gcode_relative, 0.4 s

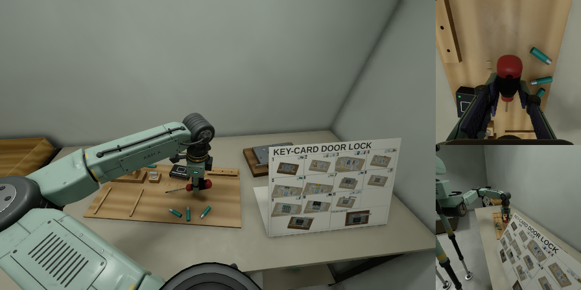R 607 29 845, 1 10 -100, -99 17 0, 31. Base. Camera 239 -9 1356, 74 -8 -66, -10 -99 0

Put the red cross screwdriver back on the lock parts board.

G91 G1 X-2.2 Y-11.4 Z-41.9 A-3.7 B0.6 C0.0 S26.6
